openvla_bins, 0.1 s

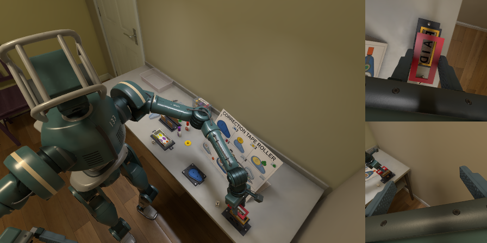R -238 293 367, 90 39 18, -8 56 -82, 110. L 245 378 867, 19 81 55, -75 48 -45, 43. Base. Camera 1020, 0 -68 -73

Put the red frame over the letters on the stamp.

128 128 128 128 128 128 255 130 132 129 128 128 128 77 128 128 128
